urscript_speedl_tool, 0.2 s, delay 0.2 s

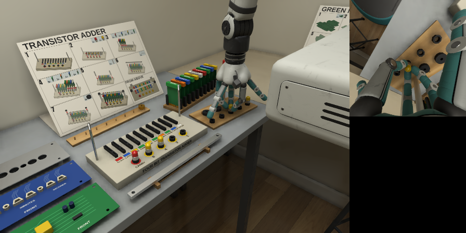R 171 405 758, 0 100 -1, -49 1 87, 12, tips 0 -14 147, 113 -36 129, 9 12 147, -8 11 147, -111 -36 131. Base. Camera 441, -2 50 86, 100 4 0

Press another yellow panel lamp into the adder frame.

speedl(in_tool([0.068, -0.019, -0.101, -0.02, 0.00, -0.11]), a=5)
rq_move(255)
set_thumb([0.000, 0.077, -0.050])
set_index([-0.023, 0.007, 0.021])
set_middle([-0.031, -0.048, -0.039])
set_ring([0.042, -0.051, -0.041])
set_little([0.026, 0.011, 0.026])
set_base([0.000, 0.000, 0.00])
